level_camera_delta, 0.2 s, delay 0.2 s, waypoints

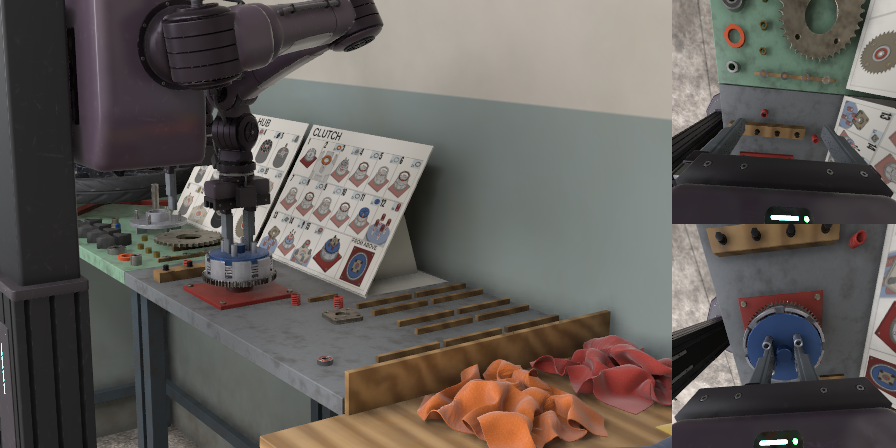R -178 417 1757, 0 100 0, 84 0 54, 29. L -274 374 1970, 0 100 0, 84 0 55, 110. Base. Camera 508, 0 21 98, 100 0 0

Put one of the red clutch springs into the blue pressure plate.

R500485499501500501503 L500500499500500500500 B500500500
